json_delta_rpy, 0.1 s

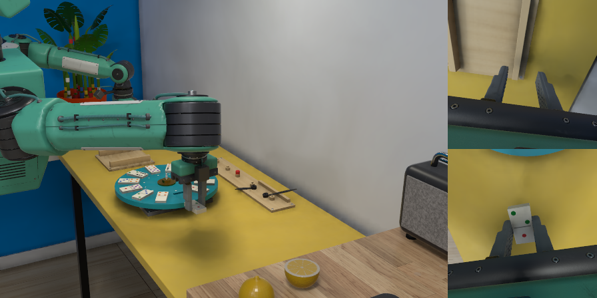R 475 -238 838, 0 0 -100, 99 12 0, 29. L 514 417 845, 0 0 -100, 2 100 0, 42. Base. Camera -94 -1458 1461, 44 83 -33, 88 -47 0

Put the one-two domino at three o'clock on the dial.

{"right": {"position": {"x": 3.7, "y": 23.7, "z": -0.2}, "rotation": {"roll": -0.2, "pitch": -0.3, "yaw": -0.9}, "grip": 0.14}}
